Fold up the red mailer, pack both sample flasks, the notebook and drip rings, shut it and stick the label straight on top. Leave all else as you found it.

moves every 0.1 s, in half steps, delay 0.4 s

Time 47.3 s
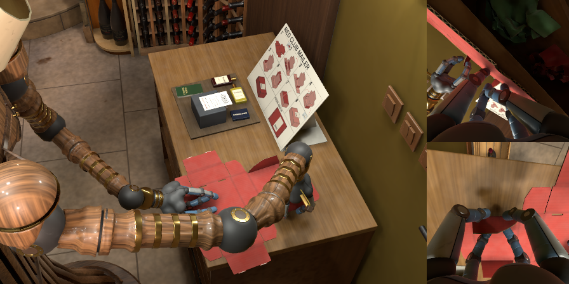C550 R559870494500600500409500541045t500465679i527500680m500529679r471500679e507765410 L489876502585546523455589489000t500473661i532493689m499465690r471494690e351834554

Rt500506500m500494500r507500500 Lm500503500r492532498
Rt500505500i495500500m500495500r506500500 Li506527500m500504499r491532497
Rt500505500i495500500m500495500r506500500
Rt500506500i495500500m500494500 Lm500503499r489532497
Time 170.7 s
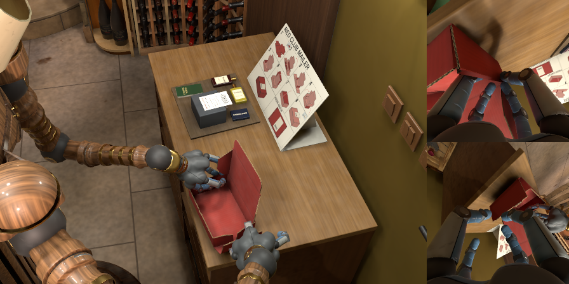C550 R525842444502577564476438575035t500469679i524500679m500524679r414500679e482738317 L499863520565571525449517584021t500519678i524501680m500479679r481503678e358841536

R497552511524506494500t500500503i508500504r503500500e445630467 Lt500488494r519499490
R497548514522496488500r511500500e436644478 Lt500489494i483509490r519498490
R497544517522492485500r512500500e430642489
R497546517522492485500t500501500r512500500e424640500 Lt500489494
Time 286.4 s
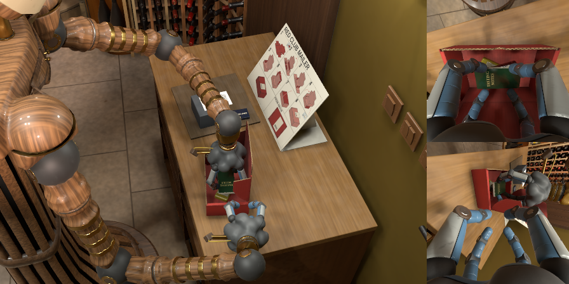C550 R519840469500550587571439536045t500467679i533500678m500532679r467500679e423842425 L506863519500600500427500568074t500546677i547501678m499453677r454499677e452788608

hold
R497498503 L498500504
R497498506
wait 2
Li498499499
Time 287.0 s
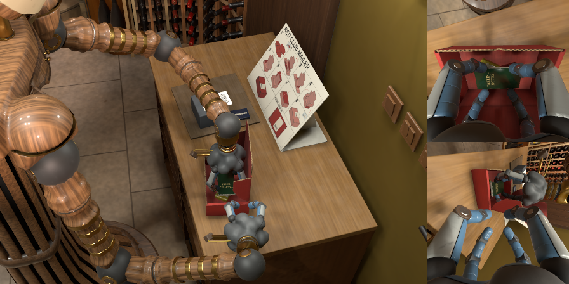C550 R519840469500550587571439536045t500467679i533500678m500532679r467500679e423842425 L506865519500600500427500568074t500546677i547501678m499453677r454499677e452789608

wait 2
L499502501
L499502501500498500500t500501500i499499500m501501500r501501500
Lt500504501i503499501m501496501r496501501
Lt500509501i508499501m501492501r491501501
Lt500510501i509499501m501490501r490501501
Lt500509501i509499501m501491501r492500501
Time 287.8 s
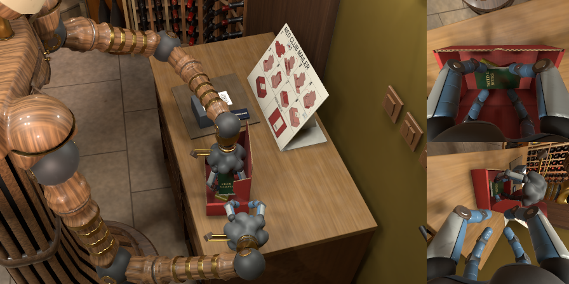C550 R519840469500550587571439536045t500467679i533500678m500532679r467500679e422842425 L506865520500600500427500568074t500546677i547501677m499453677r454499677e452789608

Lt500504501i504499501m501493501r495500501
L496484501t500501501r496500501
R497498500 L496458501t500499500m500497500e510480507
L484442504m500501500r499500500e508474514
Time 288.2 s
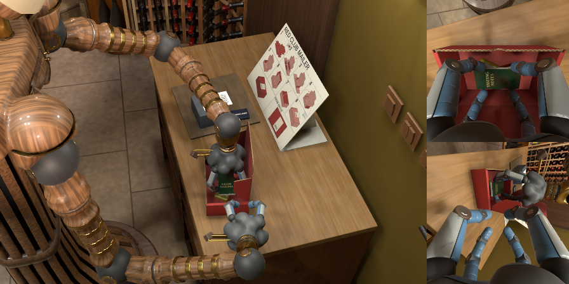C550 R519840469500550587571439536045t500467679i533500678m500532679r467500679e422842425 L506865520500600500426500567087t500554678i553501678m500447678r447500678e452789608

L464442511r501500500
L440450521
L421462530m499502500
L425474551t500495500i494500500m499506500r506500500e454500556
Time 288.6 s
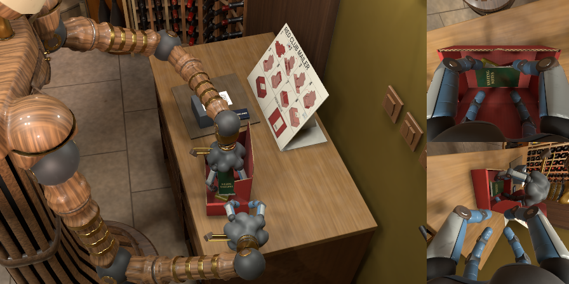C550 R519840469500550587571439536045t500467679i533500678m500532679r467500679e422842425 L506861520500600500426500567097t500558679i557500679m501441679r442500679e452787609

L448484576t500489500i488500500m500511500r511500500e447490569
L471490595t500488500i487500500m500512500r513500500
L484494603t500488500i487500500m500513500r513500500
L488496604t500488500i487500500m500513500r513500500
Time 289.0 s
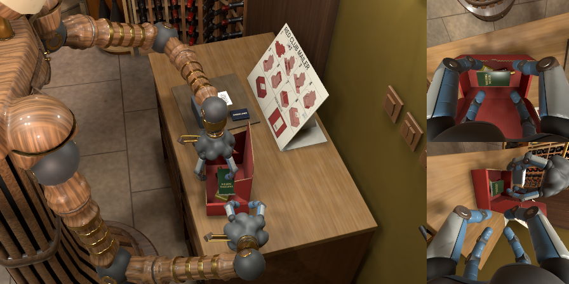C550 R519840469500550587571439535045t500467679i533500678m500532679r467500679e422842425 L494850524501600500426501567095t500557679i557500679m500442679r442500679e448786617

L489496603t500488500i487500500m500513500r513500500e434476564
L494496602t500488500i487500499m500513499r513500499
L501494600t500494500i495500499m500506499r506500499
L518494598501498501500t500496498i493500497m500506497r507500497
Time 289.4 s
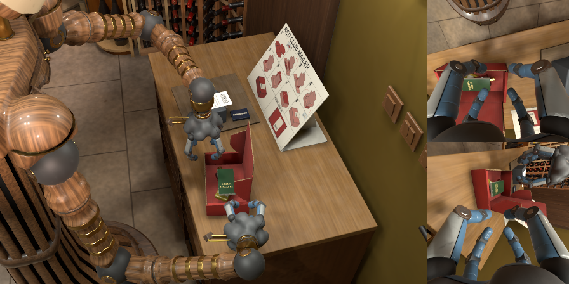C550 R519840469500550587571439535045t500467679i533500678m500532679r467500679e422842425 L486847543501600500426501567070t500544679i544500679m500455679r455500679e434784633

L538496590500494500500t500498500i498500500m500502500r502500500
L555498580501492499500t500496501i497500501m500503501r503500501e495478513
L570498572503492500500t500497501i498500501e517476503
L577498565501492499500t500499500i499500500m500500501r500499500e530478494
